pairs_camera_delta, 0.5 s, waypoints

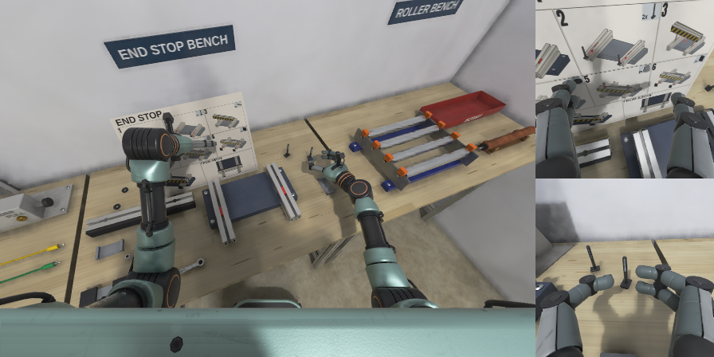R 197 -91 801, -40 -59 70, 91 -33 24, 26, tips 0 -22 130, 12 21 131, -12 21 131. L -251 -105 652, -2 -15 99, 100 -9 1, 126, tips 0 75 145, 12 -74 147, -12 -74 147. Base. Head 0 54. Camera 1513, 0 -58 -81

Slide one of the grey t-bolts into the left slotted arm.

R: position x=-18 y=-28 z=+37 rotation rx=+0.3 ry=-3.4 rz=-5.6 grip=+1 thumb thumb_x=+0 thumb_y=+0 thumb_z=+0 index index_x=+0 index_y=+0 index_z=+0 middle middle_x=+0 middle_y=+0 middle_z=+0 | L: position x=+0 y=+0 z=+1 | base forward=+0 left=+0 turn_left=+0.0
